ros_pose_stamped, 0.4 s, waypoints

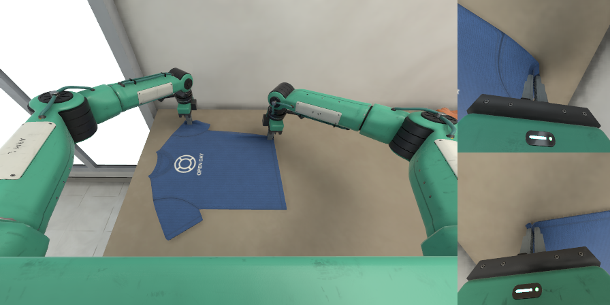R 675 -179 821, 4 0 -100, -100 1 -4, 5. L 765 179 827, 4 1 -100, 100 -1 4, 5. Base. Head 0 52. Camera 132 0 1407, 61 0 -79, 0 -100 0
right_pose: {position: {x: 0.6751, y: -0.1789, z: 0.8214}, orientation: {x: -0.703, y: 0.711, z: -0.013, w: 0.016}}
right_gripper: {position: 0.0048}
left_pose: {position: {x: 0.7648, y: 0.1787, z: 0.8265}, orientation: {x: 0.711, y: 0.703, z: 0.015, w: 0.011}}
left_gripper: {position: 0.0046}
base: {forward: 0.0000, left: 0.0000, turn_left: 0.000}
head: {pan: -0.001, tilt: 0.907}

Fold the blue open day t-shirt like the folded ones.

right_pose: {position: {x: 0.6855, y: -0.1794, z: 0.8434}, orientation: {x: -0.702, y: 0.709, z: -0.051, w: 0.053}}
right_gripper: {position: 0.0064}
left_pose: {position: {x: 0.7653, y: 0.1785, z: 0.8663}, orientation: {x: 0.708, y: 0.703, z: 0.049, w: 0.045}}
left_gripper: {position: 0.0059}
base: {forward: -0.0001, left: 0.0000, turn_left: 0.000}
head: {pan: 0.002, tilt: 0.906}
